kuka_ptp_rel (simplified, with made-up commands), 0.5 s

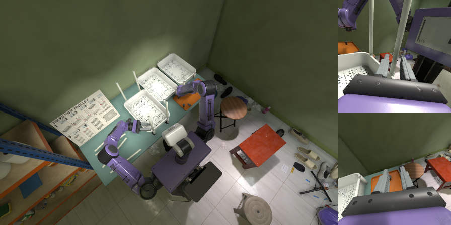R joints 151 24 -12 115 -67 -95 -5, 389 -574 181, -19 -92 -34, -98 20 0, 31. L joints 116 11 30 86 77 -112 82, 397 -13 179, -70 -72 0, -72 70 0, 31. Torso joints 665. Base. Camera -21 129 1259, 34 -28 -90, -67 -74 -2

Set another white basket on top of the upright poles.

L: PTP_REL {A1 -0.67, A2 1.23, A3 0.51, A4 -1.95, A5 -0.19, A6 -2.12, A7 2.55}
